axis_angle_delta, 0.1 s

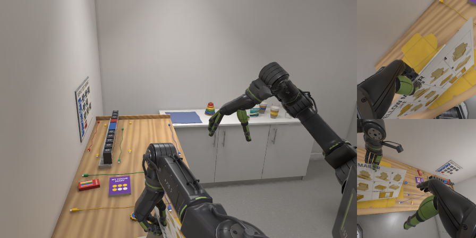R 429 -194 454, 0 0 -100, 100 0 0, 96, tips 15 -12 123, 21 106 124, 4 106 125, -13 107 122, -28 104 102. L 569 39 254, -44 -19 -88, -81 -35 48, 0, tips 15 -41 124, 21 -54 126, 3 -52 125, -12 -48 121, -28 -49 109. Base. Camera 356 567 781, 29 -89 -35, -95 -32 3

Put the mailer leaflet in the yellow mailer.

right position: 0.0 0.0 0.0; thumb: 0.0 0.0 0.0
left position: 0.1 0.2 -0.1; rotation: -0.78 0.63 0.05 0.4; thumb: 0.0 -3.0 -1.5; index: -0.2 2.3 -1.1; middle: 0.1 0.5 -0.2; ring: 0.1 0.5 -0.3; little: 0.0 -0.1 0.0
base: 0.0 0.0 0.0
